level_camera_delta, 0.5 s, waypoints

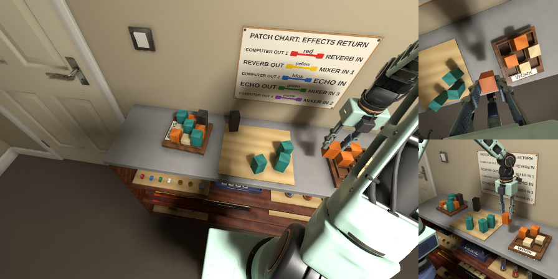R 436 567 393, -1 100 0, 98 1 -21, 39. Base. Camera 1569, 0 81 59, 100 0 0

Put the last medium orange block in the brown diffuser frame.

R663517453499487499461 B500500500
